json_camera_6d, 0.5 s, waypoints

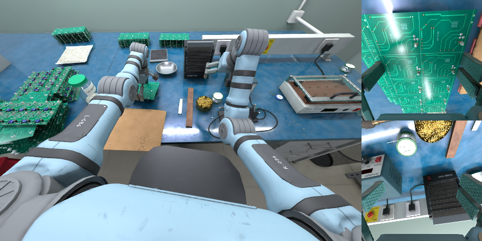R 180 -199 547, -2 1 100, -98 -18 -2, 120. L -215 -166 692, -19 51 84, -14 83 -54, 118. Camera 531, 0 -54 -84
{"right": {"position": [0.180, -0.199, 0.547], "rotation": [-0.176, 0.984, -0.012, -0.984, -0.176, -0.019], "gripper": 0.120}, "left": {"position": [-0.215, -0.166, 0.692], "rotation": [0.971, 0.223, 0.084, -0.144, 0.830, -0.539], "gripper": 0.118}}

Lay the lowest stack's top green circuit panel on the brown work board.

{"right": {"position": [0.179, -0.240, 0.484], "rotation": [-0.176, 0.984, -0.012, -0.984, -0.176, -0.019], "gripper": 0.120}, "left": {"position": [-0.215, -0.207, 0.627], "rotation": [0.971, 0.224, 0.086, -0.144, 0.831, -0.536], "gripper": 0.104}}
